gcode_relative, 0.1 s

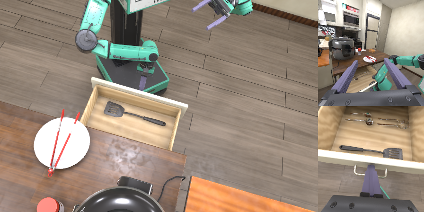R 409 -189 708, 38 -35 -86, -68 -74 0, 0. L 425 41 1138, 16 -99 -7, -96 -17 20, 80. Camera 949 -579 1912, -31 32 -89, 50 86 13

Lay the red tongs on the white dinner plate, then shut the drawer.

T1 G91 G1 X15.6 Y-16.7 Z-0.3 A-0.9 B-1.2 C1.1 S0.0
